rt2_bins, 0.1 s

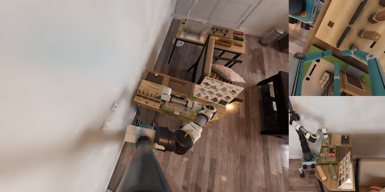R 438 -133 72, 1 0 -100, 99 -14 1, 29, tips 0 -21 200, 18 10 200, -18 10 199. Base. Camera 31 2 1212, 35 8 -93, 20 -98 0

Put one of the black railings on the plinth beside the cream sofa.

0 129 135 125 129 128 128 212 128 128 128 128 128 128 128 128 128 128 128 128
